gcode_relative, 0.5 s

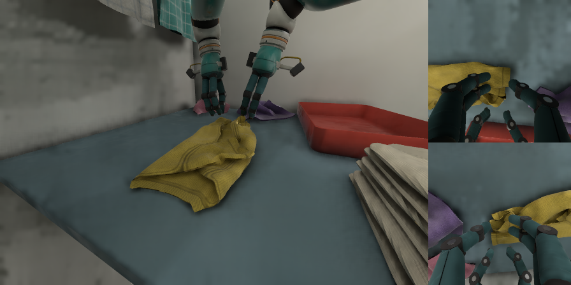R 601 49 53, -2 23 -97, -99 11 5, 30, tips 0 -24 146, 12 23 147, -12 23 147. L 615 144 48, -9 -19 -98, 99 -13 -6, 30, tips 0 24 146, 12 -23 146, -12 -23 147. Base. Head 17 23. Camera 192 27 124, 88 27 -39, 29 -96 0

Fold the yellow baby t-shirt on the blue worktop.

T1 G91 G1 X-0.9 Y4.8 Z-29.9 A0.3 B0.3 C0.4 S29.8
T2 G91 G1 X-1.3 Y-3.4 Z-26.1 A0.0 B0.0 C0.0 S30.1
